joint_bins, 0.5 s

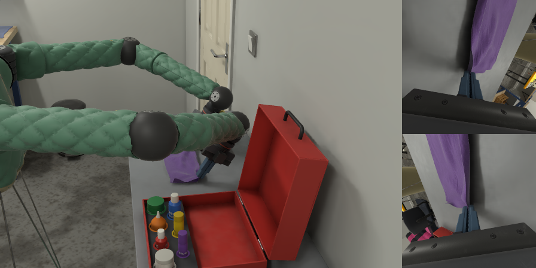R joints 97 27 -113 86 -56 90 136, 756 -88 30, -55 0 -84, 83 9 -54, 2. L joints 85 34 -96 88 112 -100 -36, 755 143 30, -54 0 -84, -84 0 54, 2. Torso joints 607. Base. Camera 532 -1376 831, 15 88 -45, 99 -17 1

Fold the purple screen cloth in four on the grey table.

127 125 129 118 128 131 123 5 127 124 129 119 127 125 123 6 128 128 128 128
